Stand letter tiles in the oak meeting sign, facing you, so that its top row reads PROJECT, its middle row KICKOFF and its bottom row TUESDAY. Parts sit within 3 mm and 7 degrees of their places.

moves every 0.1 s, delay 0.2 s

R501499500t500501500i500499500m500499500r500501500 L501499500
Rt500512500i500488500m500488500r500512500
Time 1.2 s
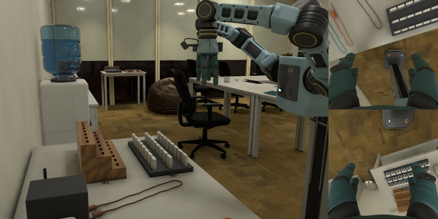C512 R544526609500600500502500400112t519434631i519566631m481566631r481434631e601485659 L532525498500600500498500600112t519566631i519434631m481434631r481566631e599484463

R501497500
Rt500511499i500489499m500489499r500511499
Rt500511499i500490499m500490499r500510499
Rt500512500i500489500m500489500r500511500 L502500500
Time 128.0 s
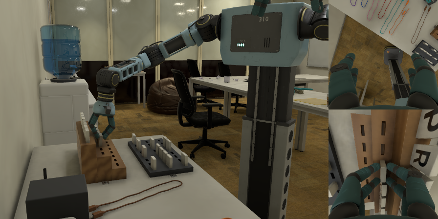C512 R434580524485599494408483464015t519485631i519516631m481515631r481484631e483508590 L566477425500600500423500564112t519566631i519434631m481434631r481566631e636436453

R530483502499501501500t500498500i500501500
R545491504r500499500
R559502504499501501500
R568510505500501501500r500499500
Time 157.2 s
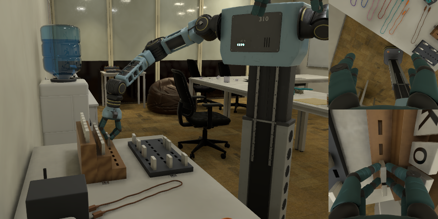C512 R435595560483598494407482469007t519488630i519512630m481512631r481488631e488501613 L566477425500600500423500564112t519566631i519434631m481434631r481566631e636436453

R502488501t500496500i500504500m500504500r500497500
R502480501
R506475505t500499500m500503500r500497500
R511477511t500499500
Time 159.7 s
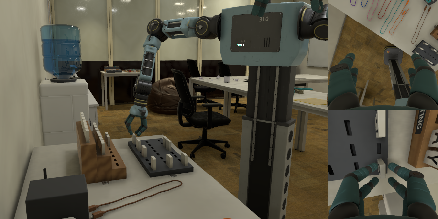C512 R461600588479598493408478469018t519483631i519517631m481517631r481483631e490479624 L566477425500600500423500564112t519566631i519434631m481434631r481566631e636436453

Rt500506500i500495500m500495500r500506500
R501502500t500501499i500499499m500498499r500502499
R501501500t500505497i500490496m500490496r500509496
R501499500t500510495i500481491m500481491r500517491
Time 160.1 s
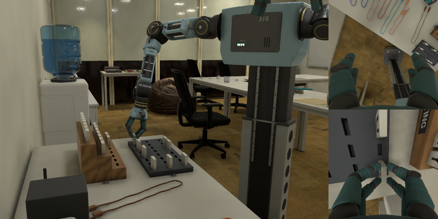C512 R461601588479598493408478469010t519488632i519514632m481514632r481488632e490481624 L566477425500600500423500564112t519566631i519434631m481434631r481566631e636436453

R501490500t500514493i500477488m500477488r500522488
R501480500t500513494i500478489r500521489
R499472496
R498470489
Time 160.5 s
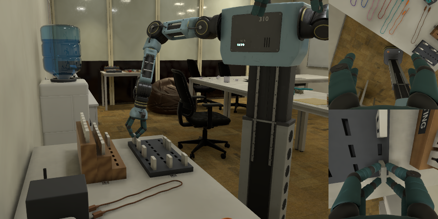C512 R461599588479598493407478469007t519489630i519512630m481512631r481489631e490478624 L566477425500600500423500564112t519566631i519434631m481434631r481566631e636436453

R494471475m500479489
R489472459500499499500
R484476446
R480479437501499498500
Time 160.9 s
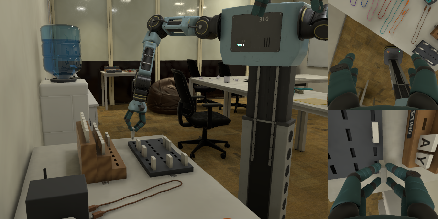C512 R459590581479598493408478469006t519489630i519512630m481512630r481489631e489473624 L566477425500600500423500564112t519566631i519434631m481434631r481566631e636436453

R476484435501500498500
R473489437501500497500e494558479
R470496446
R470502456
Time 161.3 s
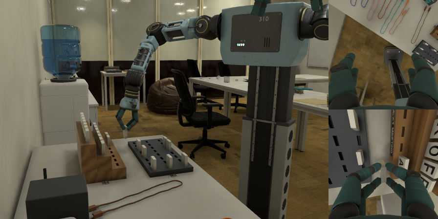C512 R450585559482598495407481468006t519489630i519512630m481512630r481489631e488487621 L566477425500600500423500564112t519566631i519434631m481434631r481566631e636436453

R471509472500500499500
R475515486
R483516496
R491514501
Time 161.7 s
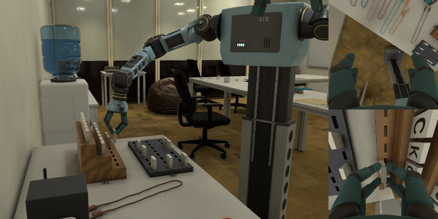C512 R441587550484599495407483468006t519489630i519512630m481512630r481489631e487501612 L566477425500600500423500564112t519566631i519434631m481434631r481566631e636436453

hold
R500504501
hold
hold
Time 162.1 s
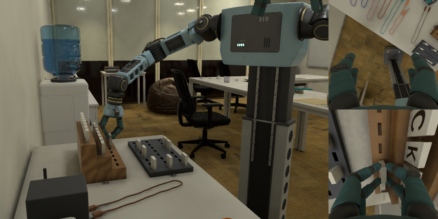C512 R439590550484599495407483468006t519489630i519512630m481512630r481489631e487503610 L566477425500600500423500564112t519566631i519434631m481434631r481566631e636436453

hold
R501500501
R501501501
R501502501
R501503500
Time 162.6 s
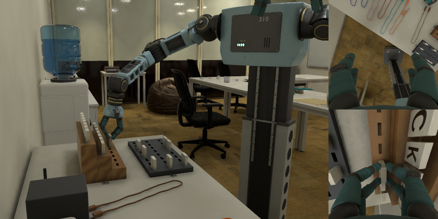C512 R439591550484598495407483468006t519489630i519512630m481512630r481489631e487504610 L566477425500600500423500564112t519566631i519434631m481434631r481566631e636436453

R501505500
R501506500
R502507501
R502508501
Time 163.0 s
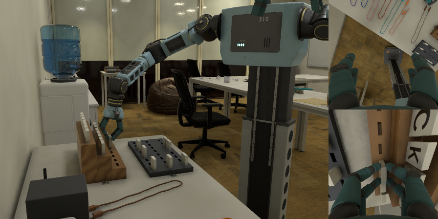C512 R439593549484598495407483468006t519489630i519512630m481512630r481489631e487505609 L566477425500600500423500564112t519566631i519434631m481434631r481566631e636436453

hold
R501503500499501500500
hold
hold
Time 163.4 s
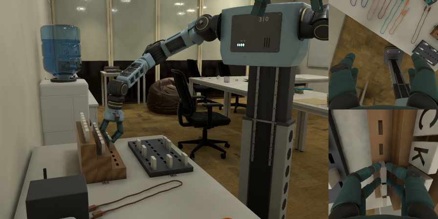C512 R439595550484598494407483469006t519489630i519512630m481512630r481489631e488506609 L566477425500600500423500564112t519566631i519434631m481434631r481566631e636436453

hold
R502499501t500506497i500489495m500489495r500511495
Rt500501500i500500499m500500501r500499500
R503499501t500498500i500502500m500502500r500498500
R503497501t500496500i500504500m500504500r500496500
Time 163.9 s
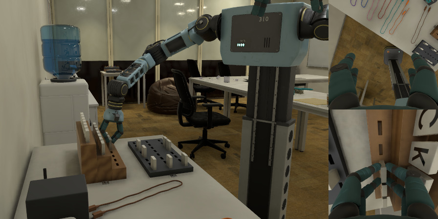C512 R439595550484598494406483469008t519488630i519512630m481512631r481488631e488506609 L566477425500600500423500564112t519566631i519434631m481434631r481566631e636436453

R502488500
R503480501
R507476502t500499500i500502500m500502500r500497500
R514478504t500498500
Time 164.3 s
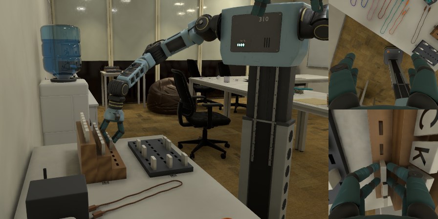C512 R439593550484598494406483469015t519485630i519516630m481516631r481485631e487504610 L566477425500600500423500564112t519566631i519434631m481434631r481566631e636436453

R526482506500500501500
R536487509t500499501i500501501m500501500
R547492512500499501500t500499501
R554496514
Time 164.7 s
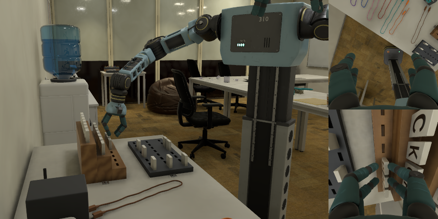C512 R446586551482598494407481469019t519483631i519517631m481517631r481482631e487497615 L566477425500600500423500564112t519566631i519434631m481434631r481566631e636436453

R561500515500499501500
R565503516
R567505517
R567507517499500501500
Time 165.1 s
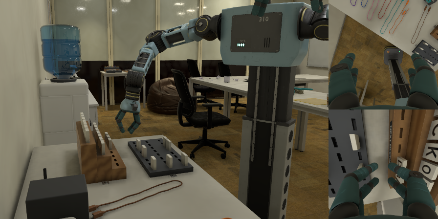C512 R463586556481598494407480468020t519482631i519518631m481518631r481482631e488489621 L566477425500600500423500564112t519566631i519434631m481434631r481566631e636436453

R566508516
R564510515
R559510514
R553512513500500501500
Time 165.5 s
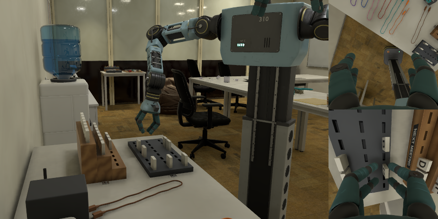C512 R484588561479598493408478468020t519482631i519518631m481518631r481482631e489485623 L566477425500600500423500564112t519566631i519434631m481434631r481566631e636436453

R544512511
R535513509
R523512506
R513511503
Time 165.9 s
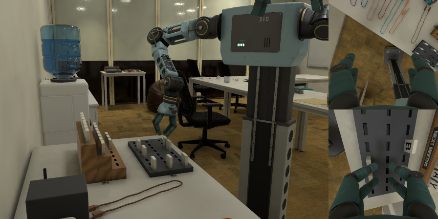C512 R498592564478597493408477468020t519482631i519518631m481518631r481482631e491490624 L566477425500600500423500564112t519566631i519434631m481434631r481566631e636436453

R505508502
hold
hold
hold
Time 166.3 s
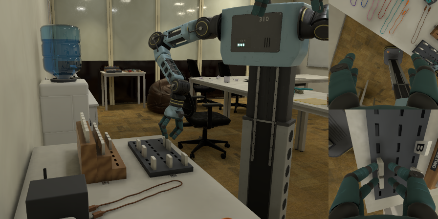C512 R502595565478597493408477468020t519482631i519518631m481518631r481482631e492494624 L566477425500600500423500564112t519566631i519434631m481434631r481566631e636436453

hold
R501505500
R501510500500499500500
R501514500
R501514501t500505500i500494500m500496500r500505500
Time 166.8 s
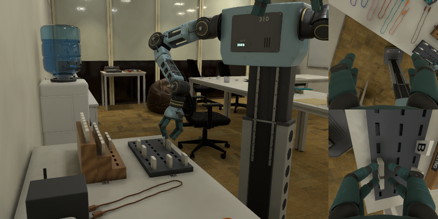C512 R502596565479597493408477468020t519482631i519518631m481518631r481482631e492495624 L566477425500600500423500564112t519566631i519434631m481434631r481566631e636436453

R501511501
R501508500t500506500i500494500m500496500
Rt500506500i500494500m500496500r500505500
Rt500500499i500499499m500496500r500505500
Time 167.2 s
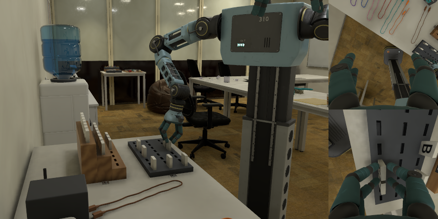C512 R502601565479597493408478468011t519486631i519514631m481515631r481486631e493498624 L566477425500600500423500564112t519566631i519434631m481434631r481566631e636436453

Rt500502499i500496498m500499499r500501499
R500499501t500507497i500487494m500490496r500508496
R500491501t500513495i500479491m500482492r500516492
R500481500t500516493i500475488m500478489r500521489
